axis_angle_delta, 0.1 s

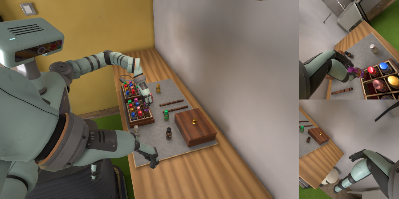R 336 -408 419, 0 0 -100, 100 0 0, 81, tips 13 -10 103, 18 89 104, 3 90 105. L 471 59 142, 0 0 -100, -34 94 0, 16, tips 13 -24 104, 18 -52 105, 3 -52 105. Base. Camera 360 -557 685, 16 75 -64, 96 -27 -7

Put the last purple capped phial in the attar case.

right position: 0.0 0.0 0.0
left position: -0.1 -0.2 -1.7; rotation: 0.45 -0.87 -0.18 1.8; gripper: 0.1; thumb: 0.0 -0.4 -0.1; index: 0.0 0.2 0.0; middle: 0.0 0.2 -0.1
base: 0.0 0.0 0.0
